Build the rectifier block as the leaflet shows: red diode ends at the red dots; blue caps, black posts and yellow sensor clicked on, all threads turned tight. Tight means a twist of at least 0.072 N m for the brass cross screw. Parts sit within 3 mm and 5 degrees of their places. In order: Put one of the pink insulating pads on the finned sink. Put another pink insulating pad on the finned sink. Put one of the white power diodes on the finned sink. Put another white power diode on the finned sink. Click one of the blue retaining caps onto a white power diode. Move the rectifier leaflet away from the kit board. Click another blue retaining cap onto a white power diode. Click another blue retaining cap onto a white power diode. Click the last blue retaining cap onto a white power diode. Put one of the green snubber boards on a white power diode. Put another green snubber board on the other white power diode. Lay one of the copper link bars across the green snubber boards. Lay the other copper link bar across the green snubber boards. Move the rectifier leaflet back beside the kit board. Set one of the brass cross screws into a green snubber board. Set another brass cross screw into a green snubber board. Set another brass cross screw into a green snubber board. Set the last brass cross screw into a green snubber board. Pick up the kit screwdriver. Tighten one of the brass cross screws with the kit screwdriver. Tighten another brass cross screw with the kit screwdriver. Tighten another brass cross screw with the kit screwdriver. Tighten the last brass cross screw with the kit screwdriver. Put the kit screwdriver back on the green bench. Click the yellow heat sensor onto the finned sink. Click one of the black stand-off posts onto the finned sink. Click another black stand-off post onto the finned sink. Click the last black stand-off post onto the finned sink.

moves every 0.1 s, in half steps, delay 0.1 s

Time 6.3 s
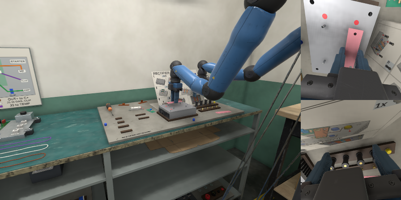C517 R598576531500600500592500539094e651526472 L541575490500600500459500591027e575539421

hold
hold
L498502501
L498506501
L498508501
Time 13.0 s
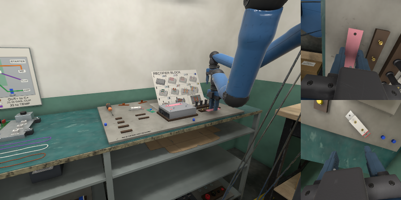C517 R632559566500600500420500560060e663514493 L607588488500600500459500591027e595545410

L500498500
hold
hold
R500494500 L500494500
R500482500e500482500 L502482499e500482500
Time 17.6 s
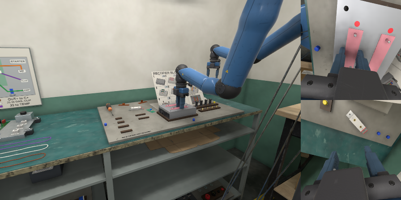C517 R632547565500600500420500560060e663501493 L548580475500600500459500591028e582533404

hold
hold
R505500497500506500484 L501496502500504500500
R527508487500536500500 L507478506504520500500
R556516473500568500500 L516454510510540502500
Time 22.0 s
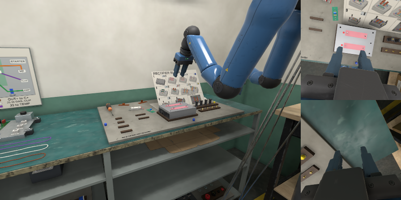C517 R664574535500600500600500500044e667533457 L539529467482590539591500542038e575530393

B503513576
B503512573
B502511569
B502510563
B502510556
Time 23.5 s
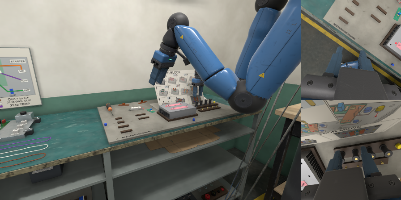C517 R591574524500600500591500542044e623533454 L506529409467590528565500576038e570530355

R511474504500508500500
R527450511500518500500
R560450529505520502500
R590464546510520502500
R598476566507520501500
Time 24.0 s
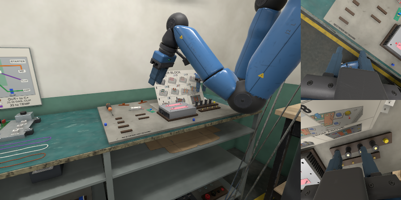C517 R597566528499600502595500532044e624533455 L506529409468590528565500576038e570530355

R588482587502520499500
R563488605495520498500
R541500615490520498500
R525534608493520499500
R515568588497520499500
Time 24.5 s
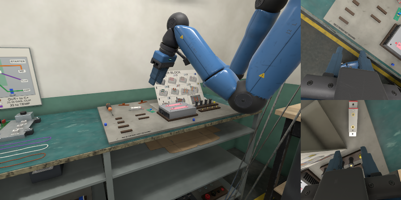C517 R619563555500600500599500512044e627526475 L506529409467590528565500576038e570530355

R510584553502520499500
R505584524502518499500
R501570506502514499500
R498548501502510499500
R498526501
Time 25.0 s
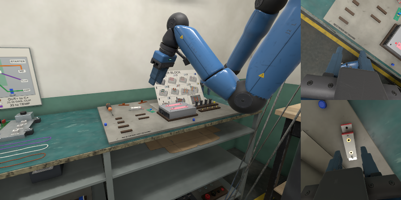C517 R621584565500600499600500495044e627520486 L506529409467590528565500576038e570530355

hold
hold
hold
R497516499
R496530500501500502500
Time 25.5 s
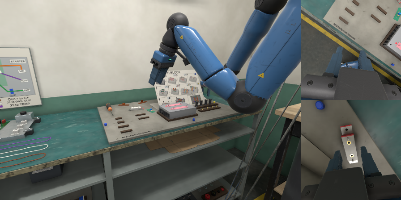C517 R621586565500600500600500494044e627520486 L506529409467590528565500576038e570530355

R498532501
R500526500
R500518500
R500510500
hold
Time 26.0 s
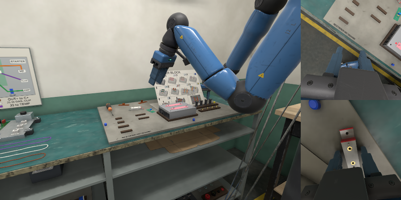C517 R620593565500600500600500494044e627520487 L506529409467590528565500576038e570530355

hold
hold
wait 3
R499502498
hold
hold
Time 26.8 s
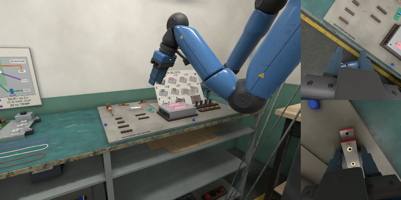C517 R620594565500600500600500494044e627520487 L506529409467590528565500576038e570530355

hold
R500500500502500499472
hold
hold
R501498502
hold
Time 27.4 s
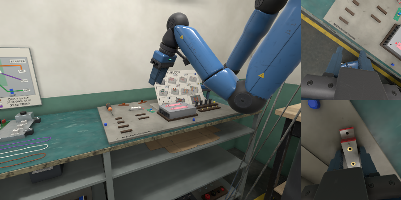C517 R620594565500600501600500494033e627520487 L506529409467590528565500576038e570530355

hold
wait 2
R499494498
R499484498500498500500
R500460496500486500500
R501430493500470500500
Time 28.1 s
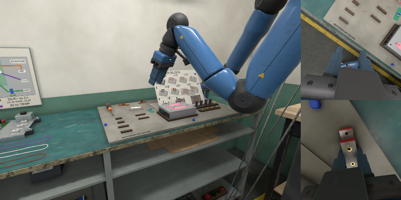C517 R620593565500600501600500495027e627520486 L506529409467590528565500576038e570530355

R500410476500458500500
R497404448498452501500
R495418420497452499500
R494444399499454498500
R490468385500454500500
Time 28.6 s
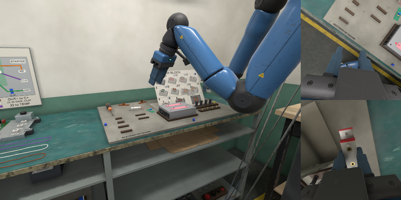C517 R619571555500600501595500532027e627526476 L506529409467590528565500576038e570530355

R483484380503452501500
R468492382504452500500
R454496389504452500500
R436496398504452500500
R422496406505452502500
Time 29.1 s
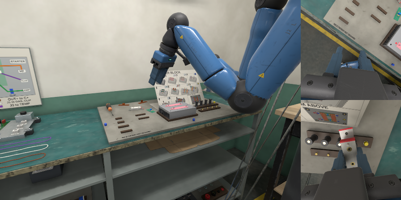C517 R612565524499600505571497570027e629535448 L506529409467590528565500576038e570530355

R411496416505452502500
R401498423501454502500
R398498429499454503500
R397498432499452503500
R394496431500452500500
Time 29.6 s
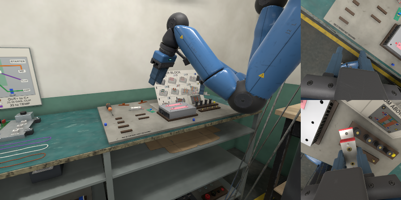C517 R587564501496600507534495594027e632536436 L506529409467590528565500576038e570530355

R394496431500452500500
R397502432498452501500
R398508433496452497500
R409518439495452494500
R428530450494452492500
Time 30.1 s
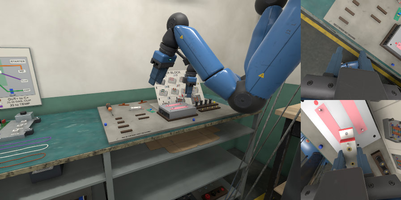C517 R559565483495600505489495599027e625535440 L506529409467590528565500576038e570530355

R453538467495460494500
R479538483498474496500
R495528494500486500500
hold
hold
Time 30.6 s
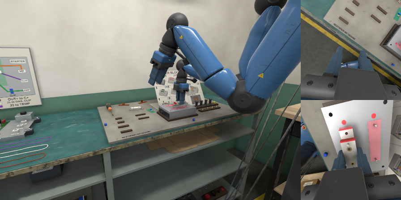C517 R548574475499600501459499591027e619535442 L506529409468590528565500576038e570530355

hold
R498500501
R500502500499500498500
R502506499
R504510498497500499500
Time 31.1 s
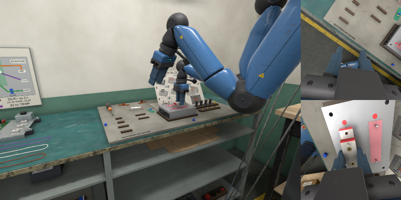C517 R548574475499600500459499591027e619535442 L506529409468590528565500576038e570530355

R504510498
R502510499
R500512500
R500512500
R500512500
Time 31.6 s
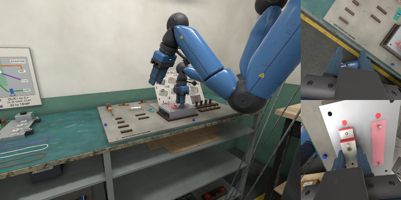C517 R549578475500600499459501591027e619535442 L506529409467590528565500576038e570530355

R500508500
hold
hold
R500500500500500500511
hold
hold
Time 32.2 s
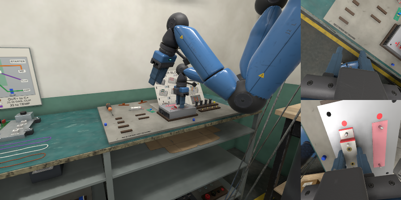C517 R548579475500600499459501591028e620535441 L506529409467590528565500576038e570530355

hold
R500490500
R500474500
R506458517500502500506
R516452548500506500500
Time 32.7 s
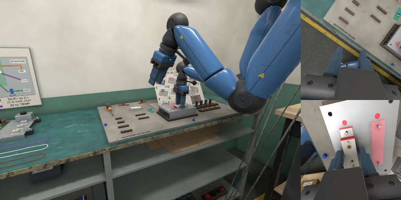C517 R549576476499600499459501591044e619535442 L506529409467590528565500576038e570530355

R526462578500510500500
R533484602502510499500
R533502606502510499500
R529510595500512500500
R524510575502512499500
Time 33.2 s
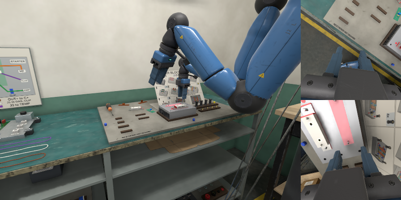C517 R556570499499600499467500595044e615533449 L506529409467590528565500576038e570530355

R517506554502510499500
R510504531502508499500
R504502514
R501500502
hold
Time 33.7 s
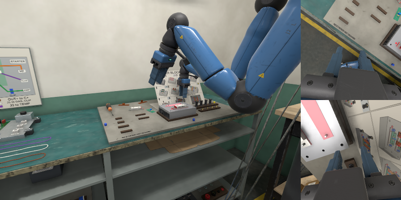C517 R560572510500600500474500597044e614532454 L506529409467590528565500576038e570530355

hold
B501501500
B503503500
B507506500
B511510500
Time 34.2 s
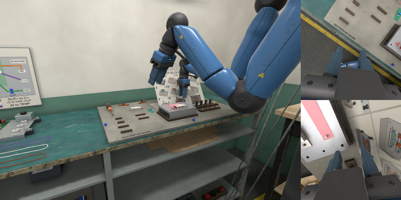C517 R559572509499600500474500597044e613532453 L505528409467590528565500576038e569530355

B515513500
B519516500
B522519500
B525522499
B527524499
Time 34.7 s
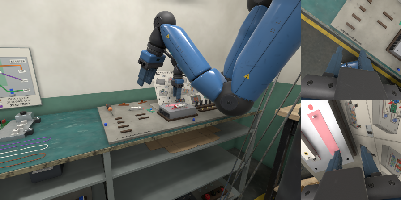C517 R546572504500600500474500597044e602532449 L493529404467590528565500576038e558530351

B530526500
B532528500
B534529499
B535531499
B536532500
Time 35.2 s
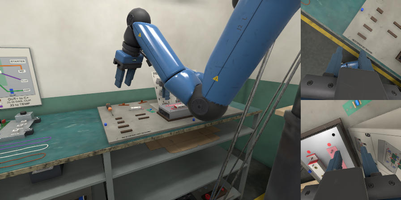C517 R525572496500600500474500597044e581532441 L471529396467590528565500576038e537530343

B537532500
B537532499
B537532499
B536531500
B535531500
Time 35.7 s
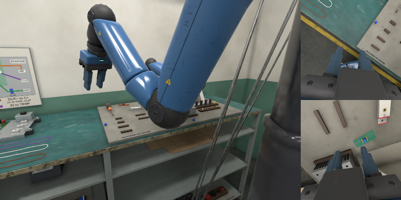C517 R500572487500600500475500597044e556532432 L445529387468590528565500576038e512530333

B534530499
B532528499
B530526500
B527524500
B525521499
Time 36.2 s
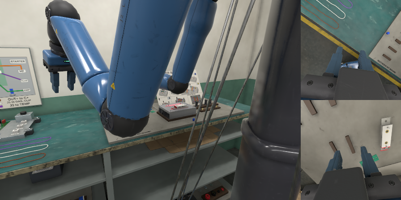C517 R477572478500600500475500597044e534532423 L423529378468590528565500576038e489530325

B522518500
B518516500
B514513500
B511510500
B508506500
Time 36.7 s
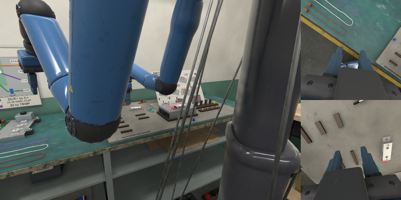C517 R465572474500600500475500597044e520532418 L410529374468590528565500576038e475530320

B504503500
hold
hold
hold
hold
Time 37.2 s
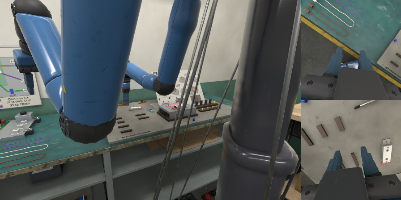C517 R463572473500600500475500597044e517532417 L409529374468590528565500576038e472530319

hold
hold
R500500500
hold
hold
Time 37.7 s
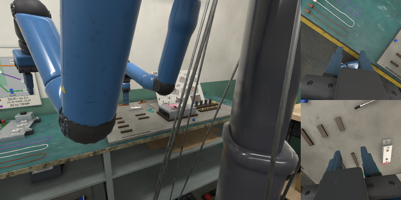C517 R463572473500600500475500597044e517532417 L409529373468590528565500576038e472530319

R508504521
R515512546
R522518569
R528522586
R529526595
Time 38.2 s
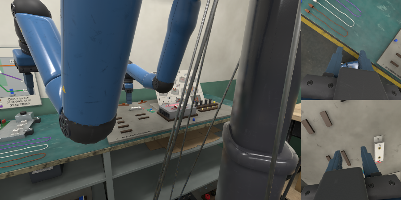C517 R467575485500600500475500597044e516531422 L409529373468590528565500576038e472530319

R531528594
R529528584
R523528567
R513528541502502499500
R506528517
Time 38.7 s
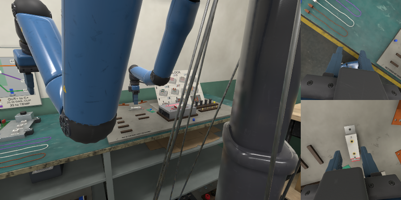C517 R474582506499600499475500597044e514525436 L409529374468590528565500576038e472530319

R503516505
R500504500
hold
hold
R500516496500498500500
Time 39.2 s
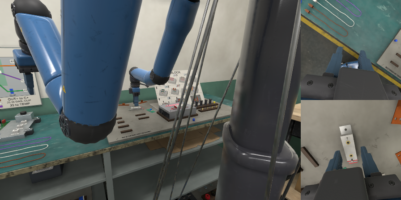C517 R475586508500600500476500597044e513524438 L409529373468590528565500576038e472530319

R499530494
R500530496
R501524497
R501516497
R500510500
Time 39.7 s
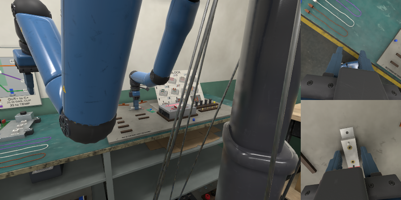C517 R475593507500600500475500597044e513524438 L409529373468590528565500576038e472530319

hold
hold
hold
R500500500499500498472
hold
hold
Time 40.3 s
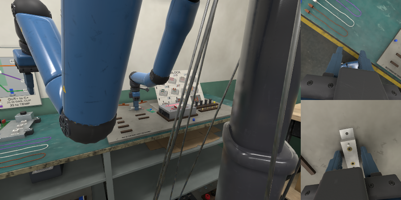C517 R475594507501600500475501597044e513524438 L409529373468590528565500576038e472530319

hold
hold
hold
R503486496501512502500
R504464494501534502500
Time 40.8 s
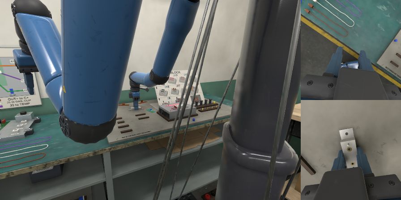C517 R475594507501600500475501597027e513524438 L409529373468590528565500576038e472530319

R516450482500558500500
R533444462499574498500
R549450444500582500500
R556458431498586501500
R563468428498588501500
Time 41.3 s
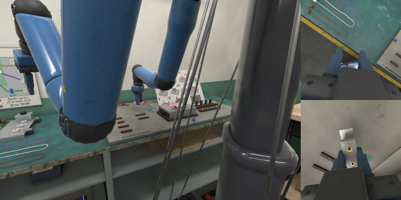C517 R483580497500600501538499592027e519529429 L409529374468590528565500576038e472530319

R569472432497586499500
R579474443497586499500
R587474459499586498500
R592474474499586498500
R596476492498586501500
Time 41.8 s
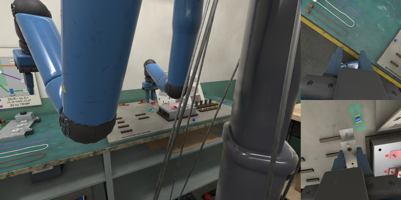C517 R503572482500600500594500535027e530535411 L409529373468590528565500576038e472530319

R599478508501588502500
R597478523507586501500
R595482528509586500500
R592490530505586502500
R584502527498586501500
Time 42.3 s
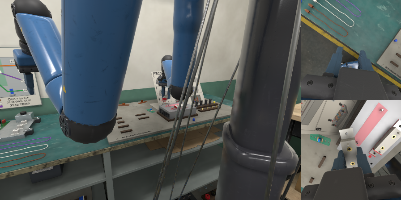C517 R529567486499600505589503455027e534535408 L409529373468590528565500576038e472530319

R568518521491588500500
R544528514491574500500
R521534508496550500500
R507526501500528500500
R501512497500512500500
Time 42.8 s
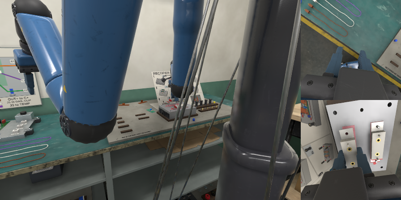C517 R542573490499600500544500410027e536535413 L409529374468590528565500576038e472530319

hold
hold
hold
R500502500
R498506501
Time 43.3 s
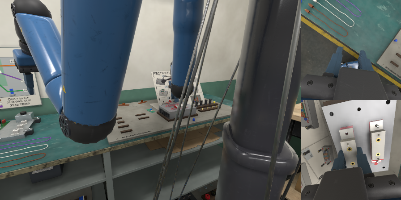C517 R542574489499600500542500409027e536535412 L409529373468590528565500576038e472530319

R497508499501500502500
R499508498
R502510499
R502512499
R500512500
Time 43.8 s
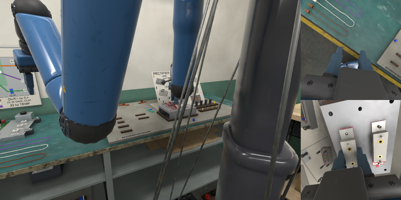C517 R542577489499600500542501409027e536535412 L409529373468590528565500576038e472530319

R500512500
hold
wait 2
R500500500500500500511
hold
hold
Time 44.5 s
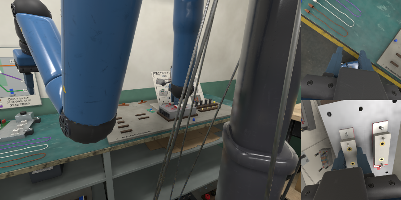C517 R542579490499600500542501409027e536535411 L409529373468590528565500576038e472530319

hold
hold
hold
R500490500
R500474500
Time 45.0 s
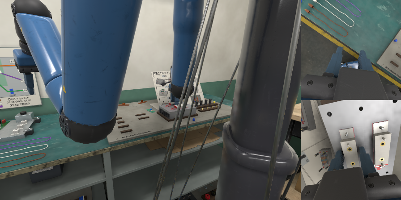C517 R542579490499600500542501409038e536535411 L409529373468590528565500576038e472530319

R480466490500492500490
R441470473500476500500
R410482459500466500500
R394492453500464500500
R388500451500464500500
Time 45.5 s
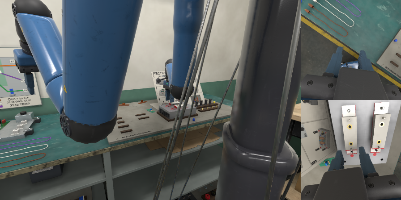C517 R530572485499600500555501416030e534535408 L409529373468590528565500576038e472530319

R387504449500462500500
R387508449499462503500
R387508449499464503500
R387506449498464501500
R386506450499464503500
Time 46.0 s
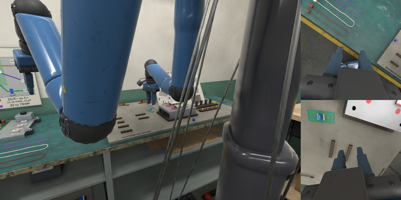C517 R499573471500600500580500441028e533536402 L409529373468590528565500576038e472530319

R384506451499464503500
R386506450498464501500
R386506450500462500500
R386506450501462502500
R386510452499464503500
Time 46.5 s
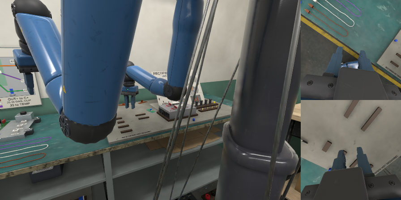C517 R471575459501600500595499468028e526535406 L409529373468590528565500576038e472530319

R388516451499464503500
R402526456499464503500
R421536464498462501500
R447542477498468501500
R473540491499480503500
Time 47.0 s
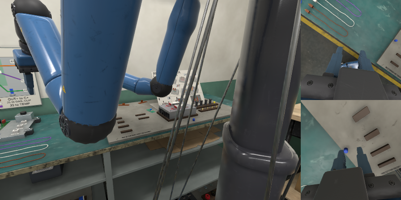C517 R441581446501600500600499506028e512532410 L409529373468590528565500576038e472530319

R493528499499490503500
R500512500
hold
hold
hold
